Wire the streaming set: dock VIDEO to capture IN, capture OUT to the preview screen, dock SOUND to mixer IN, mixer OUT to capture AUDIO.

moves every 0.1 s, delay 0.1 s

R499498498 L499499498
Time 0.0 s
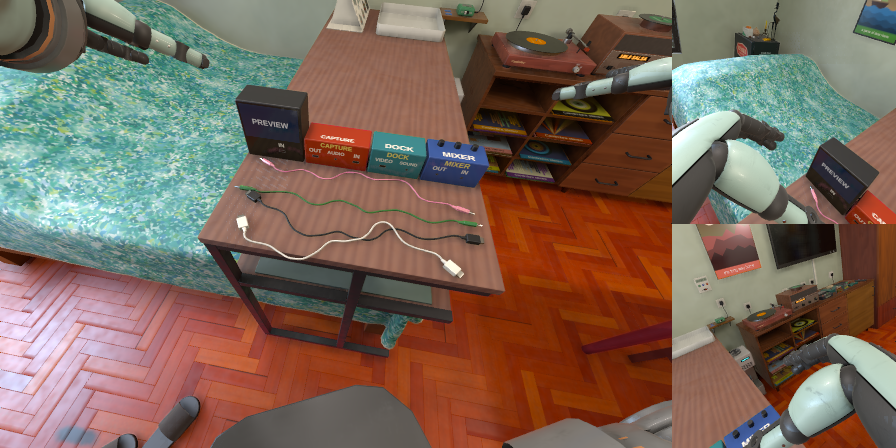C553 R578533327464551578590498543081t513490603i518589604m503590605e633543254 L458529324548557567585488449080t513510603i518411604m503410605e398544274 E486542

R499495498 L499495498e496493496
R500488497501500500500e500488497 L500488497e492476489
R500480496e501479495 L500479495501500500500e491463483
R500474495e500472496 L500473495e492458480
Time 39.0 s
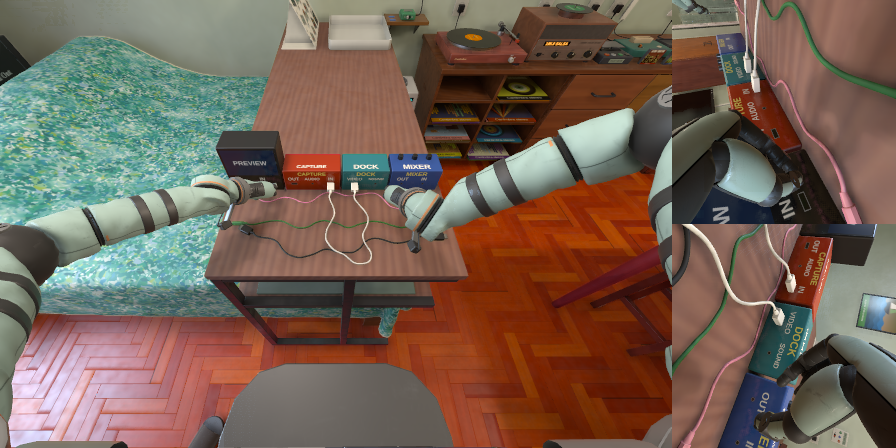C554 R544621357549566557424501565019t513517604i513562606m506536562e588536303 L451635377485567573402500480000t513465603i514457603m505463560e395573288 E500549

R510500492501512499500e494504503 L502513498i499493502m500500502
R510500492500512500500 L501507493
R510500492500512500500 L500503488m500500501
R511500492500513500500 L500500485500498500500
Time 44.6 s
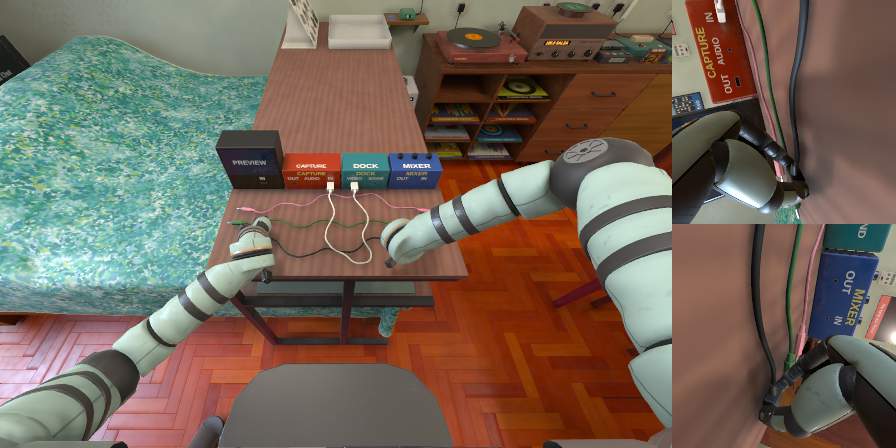C554 R566641342576565500500500600008t512524604i513553605m506536559e581555306 L443641346433565535454500411007t512475604i513447605m505463559e411615258 E500549

Rt500504499m500500497 Lt501492498i501509498
Rt500505499i500495499 Lt501495499i501506499m500500497
R500497498t500506499i500494499 L500498499t501494498i501507498
R500491495t501507498i501493498m500501498 L500495498t501491498i501509497m500500498
R500484490500499500500 L500491497t501492498i501508498m500500498
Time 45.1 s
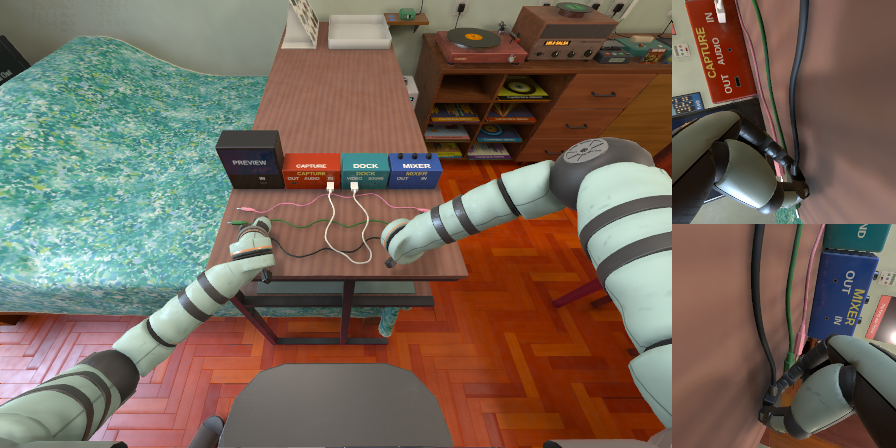C554 R566640342576565500500500600009t513524604i513553605m506536556e581555306 L443641346433565534454500411008t513476604i513447606m505463556e411615258 E500549

R501484476500495500500t500507499i501493498 L500487493500501500500i501507498
R501486463500490500500t500508499i501492498m500500499 L500486488500503500500e492497496
R501483459500486500500t500510498i501490497m500500498 L500489482500506500500e484495491
R498478463500483500500t501512497i502489497 L500492477500510500500
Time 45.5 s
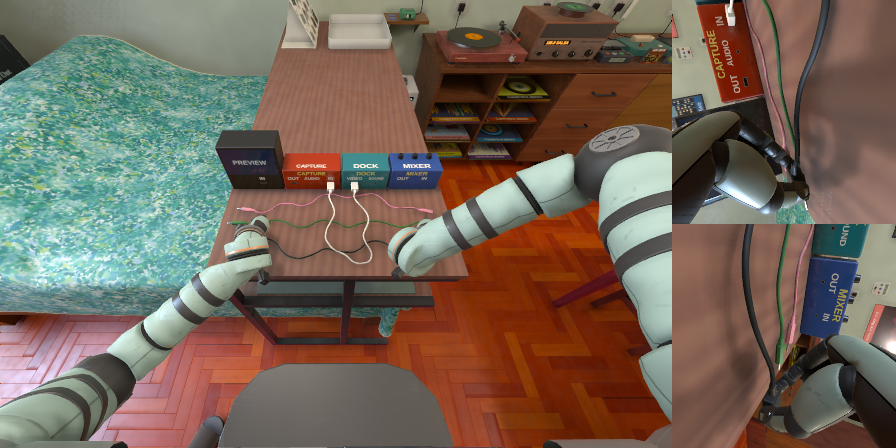C554 R566635332575566506492500600009t512524604i513553605m506537555e585550305 L443636343434566536452500412008t513476604i513447606m506463554e409615256 E500549

R487478480500480499500t501513496i502487496 L499491474500512500500t500491498i501508498
R474481498500480499500t501515495i502486495e492484503 L499488474500513500500m500499499
R462486511500483500500t501513496i502487496 L499487481500514500500t501489497i502510497
R455492517500485500500t501507498i501492498 L498487489500515500500t501488497i502512496
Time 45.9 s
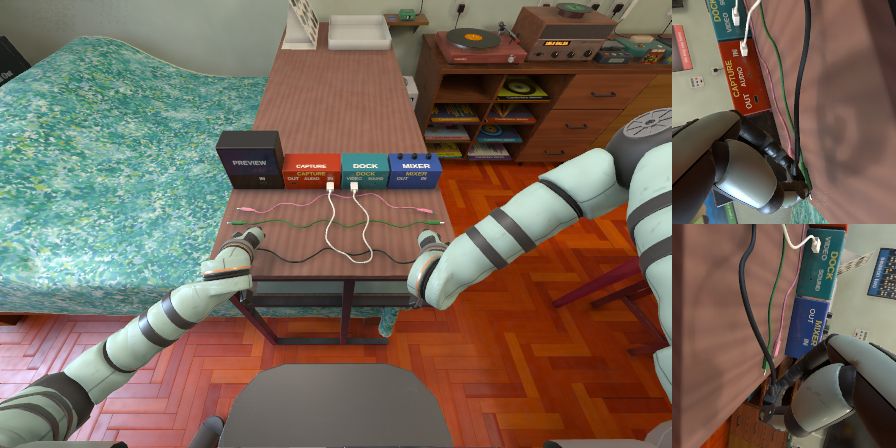C554 R560626325570565528464500593008t512525604i513553605m506537553e587543305 L443632333441565547438500422008t512476604i513447606m506463554e398611249 E500549

R452496519500485500500 L498487497500515500500t501487496i502514495
R452497518500484500500t501509498i502490497e472496508 L498488503500514500500t501485496i502515495
R453497517500484500500t501511497i502489496e472496506 L497490511500514500500t501487496i502513496
R454497518500483501500t501513496i502487495e475496504 L495491518500515500500t501492498i501508498m500500499
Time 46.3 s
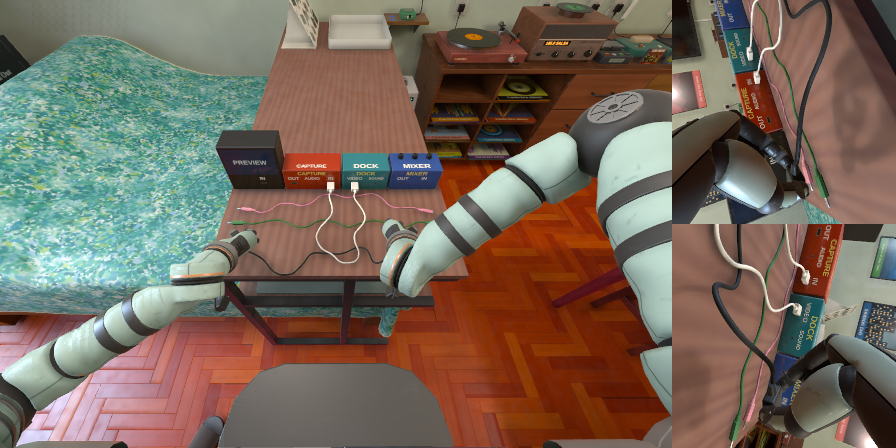C554 R539624333563565543443501582009t512524604i513553605m506537553e576541308 L443627332452565559422500437008t512475604i513447605m506462553e387601249 E500549

R454496518500483501500t502515496i502486495e476495503 L494493524500514500500t501490497i501510497
R454497518500483501500t502517495i502485495e477497503 L494496527500513500500t501488497i502512497
R454497519500483501500e478498502 L494496526500512500500t501487496i502514495
R453497519500483501500e477498501 L495497523500512500500t502485496i503515495
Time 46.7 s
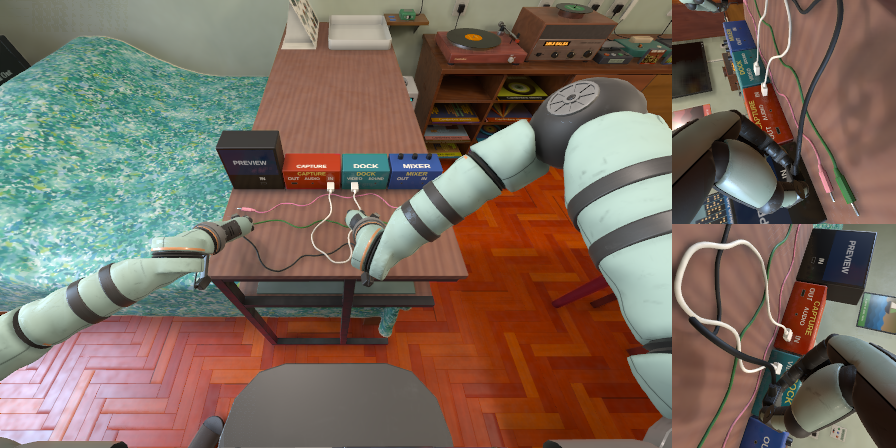C554 R518623342550565557425501566008t512524604i513552605m506537553e565540310 L441625342466565568411500455008t512475604i513447606m506462552e380589256 E500549

R454496518500483501500t502516495e476497499 L496497525500512500500t502484495i503517494
R454496518500483501500e476500499 L496499527500512499500i503516494
R454497519500483501500e476503499 L497500527500513500500
R455499519500483501500e476505498 L499501526499514500500
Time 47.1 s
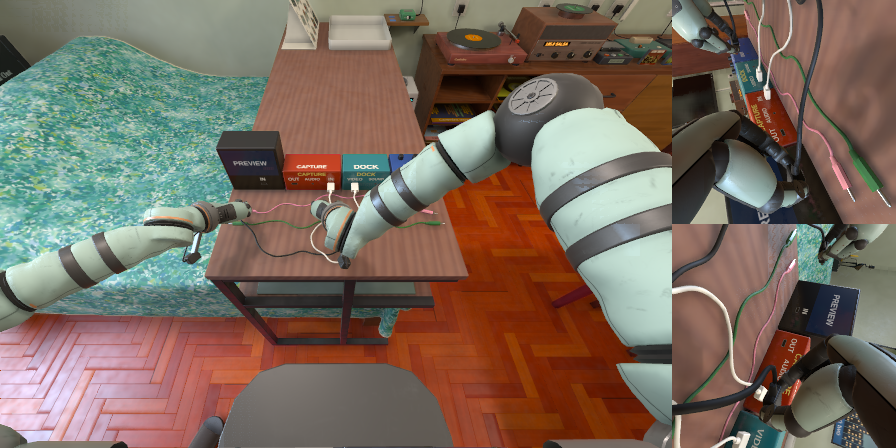C554 R497623351534565568411501545008t512525604i513553605m506537553e554539310 L439625354479565573404500472007t512475604i513447606m506462552e378578265 E500549

R457502521500483501500 L500499523500513500500
R460508522500482501500e482523498 L501500517500511500500
R469517520500482501500e491536499 L503501509500509499500
R481522518500484501500 L501499506500507500500
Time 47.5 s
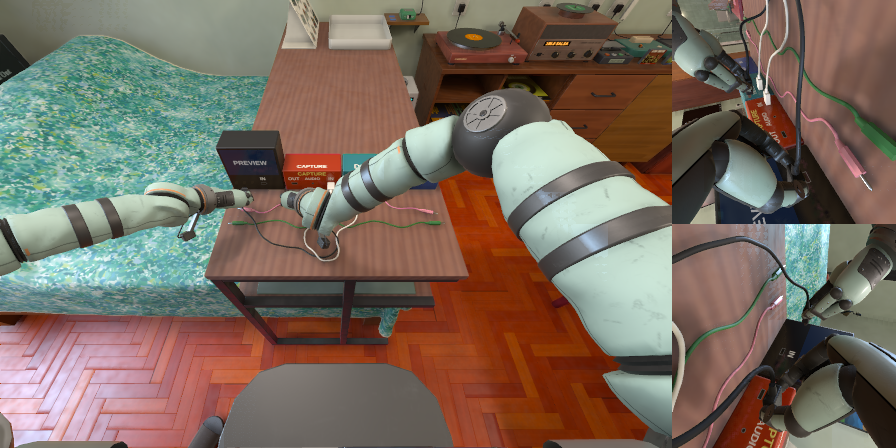C554 R477624360516566574402501521008t512525604i513553605m506537553e545544308 L440626364493565575400500491007t512475604i514448605m506462552e382562278 E500549

R491520513501488501500 L501499502499506501500t502486496i501513496
R498515507501491501500 L501499500499505501500t502484495i502515495
R501508503500495500500 Lt502489497i501510497
Rt501511497i502489496 Lt501493498i501507498
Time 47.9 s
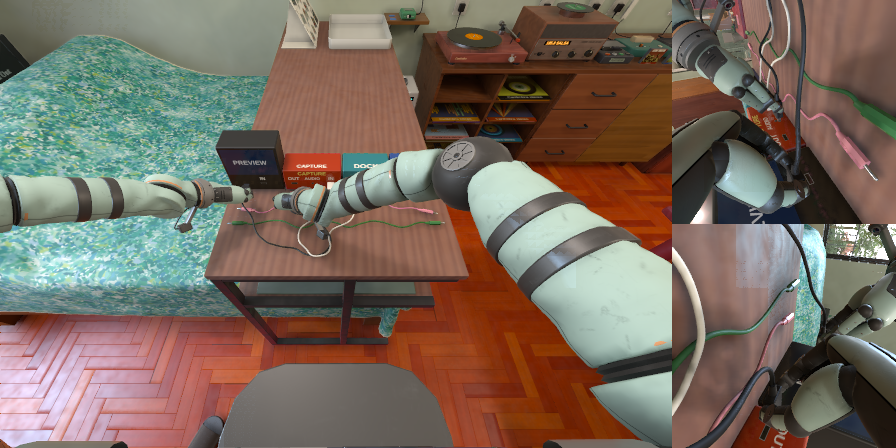C554 R470633366501565576400500502008t512525604i513553605m506537553e544557307 L439626367500565576400500500007t513475604i513447606m506462552e387549286 E500549

Rt501506498i501493498 Lm500500501
hold
Rt501507498
hold
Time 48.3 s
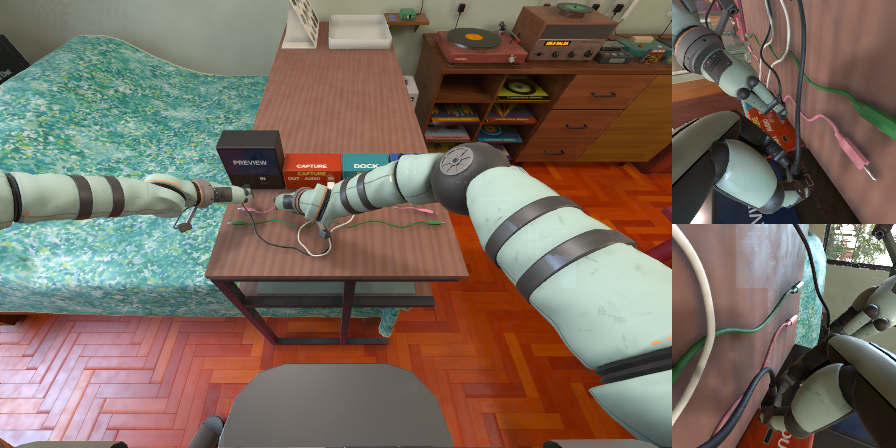C554 R470634367500565576400501500009t512524604i513553605m506537553e544558307 L440627367500565576400500500008t513476604i513447606m506462553e388549287 E500549

R502498499 L502498498
R502498499 L503498497
R502498499
hold
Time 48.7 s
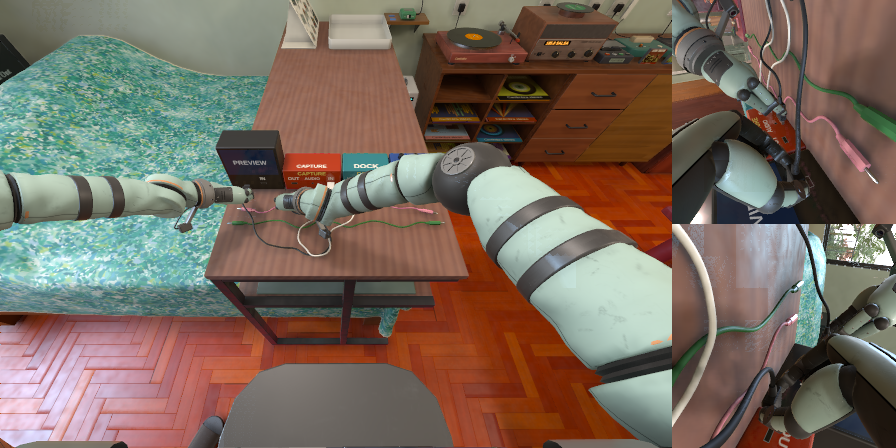C554 R470634367500565576400500500009t512524604i513553605m506537553e544558307 L440627366500566575400500500008t513476604i513447606m506462553e387549287 E500549

hold
R501499504
R501500510500500501500
R500500512
R500500512
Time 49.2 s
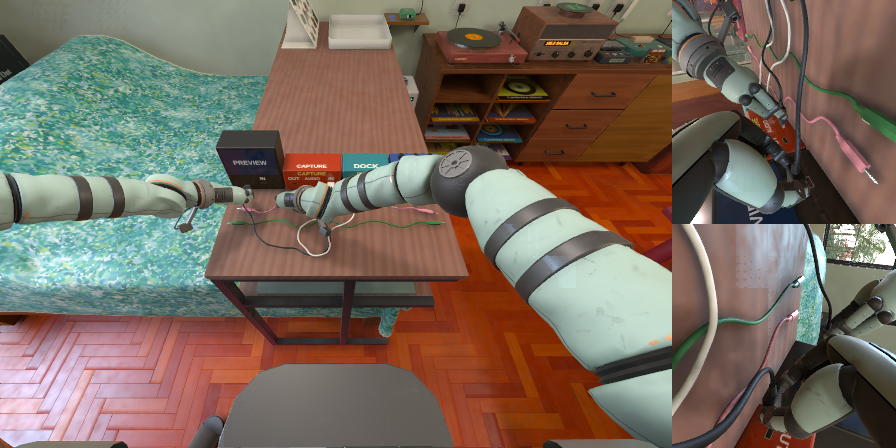C554 R471634370500565576400500500009t512524604i513553605m506537553e543559307 L440627366500566575400500500008t513476604i513447606m506462553e387549287 E500549

R501499512
R501499511
R501498506
hold
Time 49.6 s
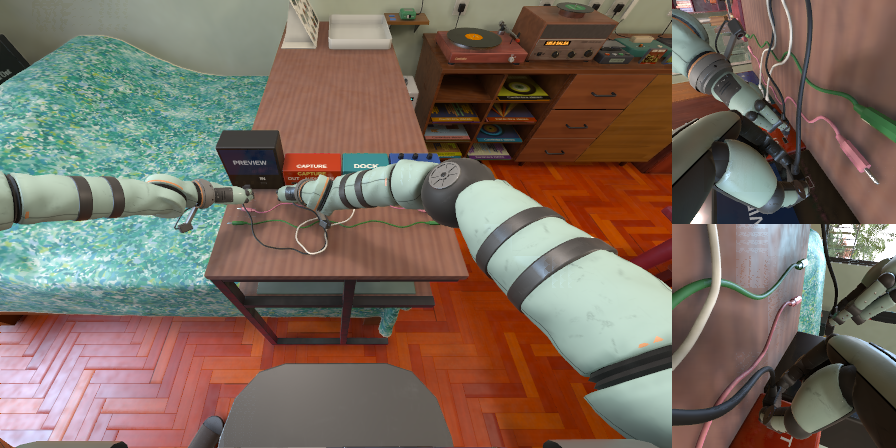C554 R470635375500566576400500500009t512524604i513553605m506537553e541563306 L440626366500566575400500500008t513476604i513447606m506462553e387549287 E500549

hold
R501498499
R501498499500501500500
hold
hold
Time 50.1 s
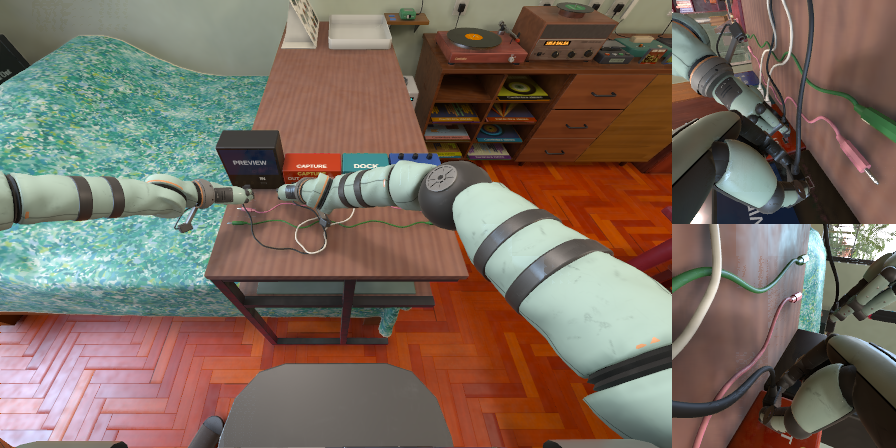C554 R470635376500565576400500501009t512524604i513553605m506537553e540563305 L440626366500566575400500500008t513476604i513447606m506462553e387549287 E500549

hold
hold
R501498498
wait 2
R500497499
R500497500
